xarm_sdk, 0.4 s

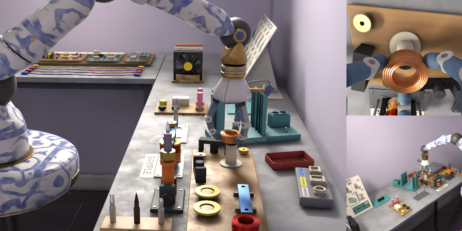R 587 173 90, -2 0 -100, -35 -94 1, 47, tips 0 -31 146, 29 17 146, -25 15 146. Camera 607 -996 525, -13 94 -31, 99 14 0
arm.set_servo_cartesian([587.5, 172.5, 90.1, 179.6, 0.8, -20.7])
arm.set_gripper_position(279)
arm.move_thumb(0.0, -30.7, 146.3)
arm.move_index(29.4, 17.0, 146.3)
arm.move_middle(-25.4, 14.9, 146.1)

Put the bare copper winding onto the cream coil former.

arm.set_servo_cartesian([589.7, 172.6, 84.6, 179.6, 0.7, -20.7])
arm.set_gripper_position(192)
arm.move_thumb(0.0, -18.5, 142.4)
arm.move_index(12.4, 7.1, 140.1)
arm.move_middle(-9.3, 6.0, 139.4)
